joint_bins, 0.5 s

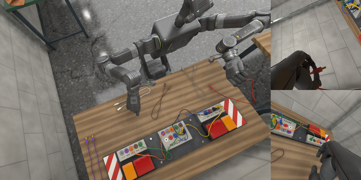R joints 131 87 -87 112 -102 96 -138, 422 -470 1042, 0 0 -100, 92 -38 0, 15, tips 17 26 107, 17 68 108, 6 43 74, -10 40 66, -22 39 59. L joints 136 32 -98 118 36 -70 21, 561 59 1181, 89 38 -26, -44 87 -22, 1, tips 18 -35 106, 18 -57 108, 6 -46 61, -10 -43 55, -23 -42 50. Torso joints 186. Base. Camera 552 -508 1781, -30 9 -95, 40 91 -4

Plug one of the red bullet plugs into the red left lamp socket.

128 128 128 128 128 128 128 39 128 128 128 128 128 128 128 128 128 128 128 128 128 128 128 94 70 100 81 120 85 148 1 129 122 124 129 133 124 128 128 129 128 128 128 128 128 128 128 128 128 128
